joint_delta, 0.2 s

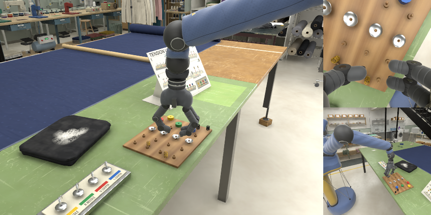R joints -19 117 -2 96 -63 22 -82, 598 -774 930, 0 1 -100, -99 -13 0, 33, tips 0 -29 159, 15 27 160, -15 27 160. Torso joints 617. Base. Camera 358 16 1422, 31 -85 -43, -94 -35 0

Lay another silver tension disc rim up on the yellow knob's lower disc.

R530487446484507493438501t500500500i500500500m500500500 B500500500
